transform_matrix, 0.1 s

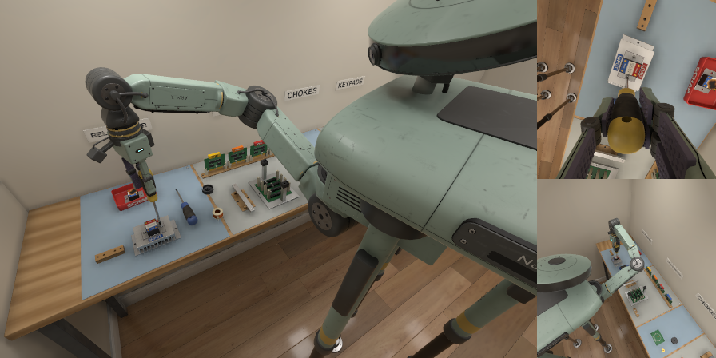R 627 288 209, 0 0 -100, 100 8 0, 30. Base. Camera 66 419 637, 53 -56 -64, -71 -70 3
matrix: -0.078 0.997 0.002 0.627 0.997 0.078 -0.003 0.288 -0.003 0.002 -1.000 0.209; gripper: 0.030
base: 0.000 0.000 0.000

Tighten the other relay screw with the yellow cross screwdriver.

matrix: -0.537 0.844 0.003 0.628 0.844 0.537 -0.001 0.288 -0.003 0.002 -1.000 0.209; gripper: 0.000
